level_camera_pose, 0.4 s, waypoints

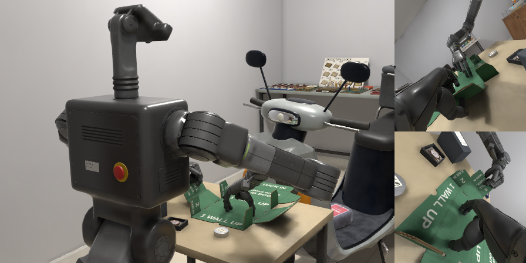R 125 610 1434, 11 98 18, -82 -2 57, 78, tips 14 1 124, 24 96 125, 6 92 125, -10 40 66, -21 40 59. L -31 571 1563, 43 85 -30, -69 52 49, 18, tips 17 -23 107, 17 -70 108, 6 -43 74, -10 -40 66, -22 -39 60. Base. Camera 1407, -1 22 98, 100 4 0
R531652609511598518418498557078t500500500i500500500m500500500r500500500l500500500 L492643641543585470431552549018t500500500i500500500m500500500r500500500l500500500 B500500500

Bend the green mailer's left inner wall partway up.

R532654608511598517418499557061t503506501i499488501 L504634633532592477425539553018t501498499r500500499
